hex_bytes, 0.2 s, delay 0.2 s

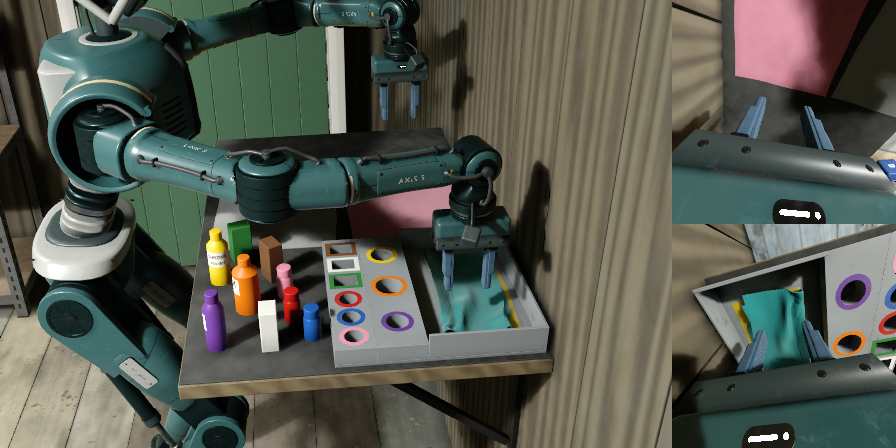R 186 694 1015, 0 100 1, -100 0 -6, 49. L 114 612 1524, 0 100 -1, -99 0 -10, 50. Base. Camera 1608, -2 50 87, 100 3 0

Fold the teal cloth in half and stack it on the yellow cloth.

80B7F58638008008008DD8008008008008008008C9800800800
